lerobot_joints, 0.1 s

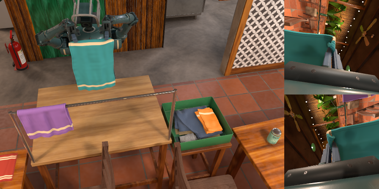R joints 130 22 -82 70 58 -57 -41, 616 -84 1386, 98 19 -3, -3 -1 -100, 5. L joints 149 20 -115 70 77 -43 -32, 617 95 1383, 99 -14 -5, 4 -1 100, 5. Torso joints 255. Base. Camera 1994 3 2242, -70 16 -69, 21 98 1
{"right_j1.pos": 130.2, "right_j2.pos": 22.3, "right_j3.pos": -81.5, "right_j4.pos": 69.7, "right_j5.pos": 58.1, "right_j6.pos": -57.3, "right_j7.pos": -41.5, "right_grip.pos": 4, "left_j1.pos": 149.0, "left_j2.pos": 19.9, "left_j3.pos": -114.7, "left_j4.pos": 69.9, "left_j5.pos": 77.1, "left_j6.pos": -43.3, "left_j7.pos": -31.7, "left_grip.pos": 4, "t1.pos": 254.6, "forward.pos": 0.0, "left.pos": 0.0, "turn_left.pos": 0.0}

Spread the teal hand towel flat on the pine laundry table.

{"right_j1.pos": 127.2, "right_j2.pos": 20.8, "right_j3.pos": -82.2, "right_j4.pos": 66.0, "right_j5.pos": 56.0, "right_j6.pos": -53.7, "right_j7.pos": -42.0, "right_grip.pos": 0, "left_j1.pos": 144.7, "left_j2.pos": 18.0, "left_j3.pos": -115.2, "left_j4.pos": 65.5, "left_j5.pos": 75.4, "left_j6.pos": -39.9, "left_j7.pos": -31.9, "left_grip.pos": 0, "t1.pos": 254.7, "forward.pos": 0.2, "left.pos": 0.0, "turn_left.pos": 0.0}
